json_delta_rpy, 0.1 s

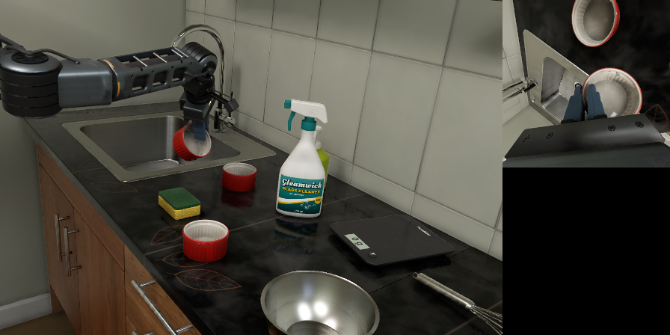R 611 -498 981, 45 15 -88, -88 -10 -47, 12. Camera -457 -1036 1370, 87 32 -37, 37 -92 8

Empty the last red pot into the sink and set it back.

{"arm": {"position": {"x": -11.2, "y": -21.0, "z": -2.3}, "rotation": {"roll": -3.7, "pitch": 1.4, "yaw": -0.2}, "grip": 0.00}}
